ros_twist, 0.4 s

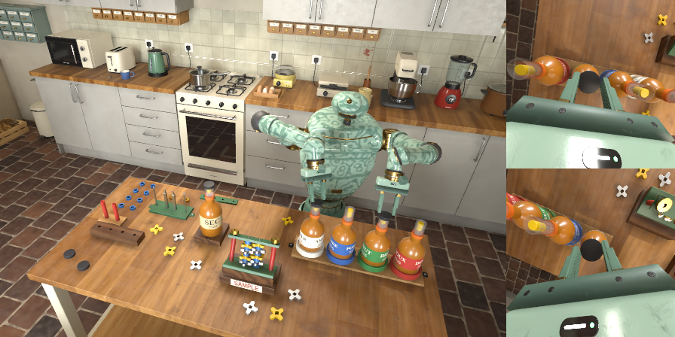R 575 -214 291, 37 10 -92, 30 -95 1, 39. L 652 32 290, 41 -13 -90, -31 -95 0, 39. Base. Camera 1625 -505 1106, -84 3 -54, 2 100 2

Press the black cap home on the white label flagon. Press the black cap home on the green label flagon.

right_twist: {linear: {x: 0.000, y: -0.001, z: -0.012}, angular: {x: 0.00, y: 0.00, z: 0.00}}
right_gripper: {position: 0.022}
left_twist: {linear: {x: -0.001, y: 0.002, z: -0.009}, angular: {x: 0.00, y: 0.00, z: 0.00}}
left_gripper: {position: 0.022}
cmd_vel: {linear: {x: 0.000, y: 0.000}, angular: {z: 0.000}}
